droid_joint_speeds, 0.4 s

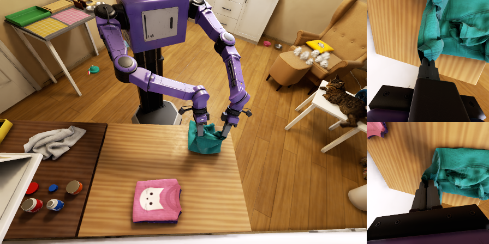R joints 76 11 87 64 -102 -81 18, 655 -34 155, 44 -7 -90, -82 37 -43, 6. L joints 75 11 96 38 -74 -66 -83, 718 81 157, 30 -31 -90, -75 51 -42, 3. Torso joints 807. Base. Camera 951 -386 883, -45 35 -82, 50 86 10

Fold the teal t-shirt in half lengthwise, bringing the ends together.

[0.00, 0.00, 0.00, -0.01, 0.00, 0.01, -0.01, 0.95, 0.00, -0.03, 0.01, -0.05, 0.01, -0.01, -0.04, 0.99, 0.000, 0.000, 0.000, 0.000]
